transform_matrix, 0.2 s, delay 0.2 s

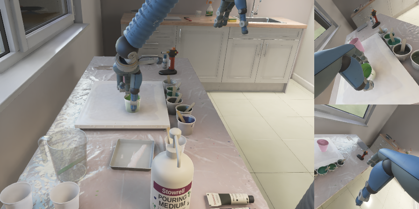R 737 130 391, 0 0 -100, 100 0 0, 154, tips 26 -17 196, 37 167 199, 7 168 200, -22 168 194. L 751 640 91, 0 0 -100, -95 33 0, 78, tips 26 -21 198, 42 -125 200, 11 -125 200, -18 -64 107. Camera -201 1051 595, 78 -44 -45, -48 -88 3
right matrix: -0.001 1.000 -0.002 0.737 1.000 0.001 -0.002 0.130 -0.002 -0.002 -1.000 0.391; gripper: 0.154; thumb: 0.026 -0.017 0.196; index: 0.037 0.167 0.199; middle: 0.007 0.168 0.200; ring: -0.022 0.168 0.194
left matrix: -0.326 -0.945 -0.003 0.751 -0.945 0.326 -0.002 0.640 0.003 0.002 -1.000 0.091; gripper: 0.078; thumb: 0.026 -0.021 0.198; index: 0.042 -0.125 0.200; middle: 0.011 -0.125 0.200; ring: -0.018 -0.064 0.107

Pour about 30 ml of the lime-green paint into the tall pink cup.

right matrix: -0.001 1.000 -0.003 0.736 1.000 0.001 -0.002 0.130 -0.002 -0.003 -1.000 0.391
left gripper: 0.065; thumb: 0.026 -0.028 0.198; index: 0.042 -0.116 0.200; middle: 0.011 -0.117 0.200; ring: -0.018 -0.064 0.106
